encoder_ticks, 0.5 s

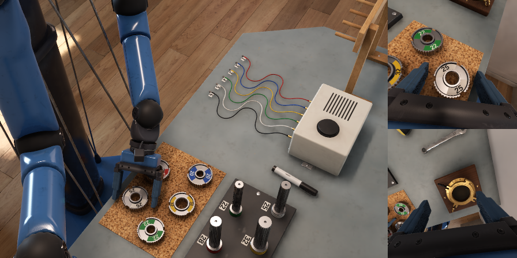R joints 50 5 111 2 -112 150, 331 -505 188, 6 -2 -100, -33 -94 0, 94. L joints -56 -7 80 33 -33 135, 266 -181 21, 12 -72 -69, -99 -17 0, 94. Torso joints 805. Base. Camera 641 -656 1093, -24 55 -80, 92 39 -1
2619,2102,3307,2071,773,3752,94,1408,1966,2961,2420,1670,3580,94,805,0,0,2048

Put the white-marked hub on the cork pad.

2619,2101,3308,2071,773,3752,94,1439,1881,3183,2361,1537,3647,94,805,0,0,2048
